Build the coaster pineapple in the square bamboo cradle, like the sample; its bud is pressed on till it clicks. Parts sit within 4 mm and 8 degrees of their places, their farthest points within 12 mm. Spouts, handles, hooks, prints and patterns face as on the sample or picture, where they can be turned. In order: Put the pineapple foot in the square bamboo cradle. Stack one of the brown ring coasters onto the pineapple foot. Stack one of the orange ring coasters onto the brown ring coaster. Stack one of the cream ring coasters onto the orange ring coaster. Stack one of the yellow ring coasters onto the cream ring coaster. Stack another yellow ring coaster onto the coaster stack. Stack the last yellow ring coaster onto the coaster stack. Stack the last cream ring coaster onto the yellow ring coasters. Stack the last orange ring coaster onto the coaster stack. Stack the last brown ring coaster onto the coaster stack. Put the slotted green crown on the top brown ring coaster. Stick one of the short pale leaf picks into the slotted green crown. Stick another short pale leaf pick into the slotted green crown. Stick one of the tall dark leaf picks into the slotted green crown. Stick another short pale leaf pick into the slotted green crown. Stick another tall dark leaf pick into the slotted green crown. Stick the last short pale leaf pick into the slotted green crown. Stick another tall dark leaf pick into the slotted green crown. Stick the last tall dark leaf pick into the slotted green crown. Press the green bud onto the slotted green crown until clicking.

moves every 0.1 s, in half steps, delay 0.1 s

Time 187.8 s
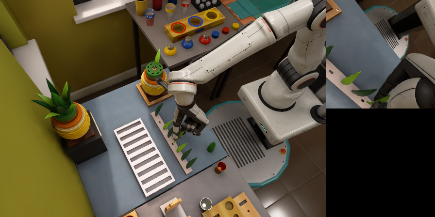C561 R524724341472583451573551545000t521557677i523577678m509563590r486558581l469559573e606603382

R509430505504462501500
R507428505504462502500r499502499
R510430503504464502500
R510428503504462501500
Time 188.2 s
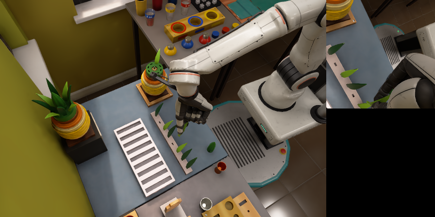C561 R527709343486584447557551564000t521557677i523577678m509564589r486561580l469560572e611601384

R507432507504462501500
R503436510504462502500
R500442516502462502500
R495448522502462502500
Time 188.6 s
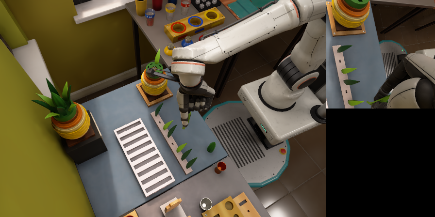C561 R529695344500585447536549579000t521557677i523577678m509564589r485561580l469560572e616600385

R488456529502462502500
R484462534502462502500
R479468540501462504500
R474476545501464504500
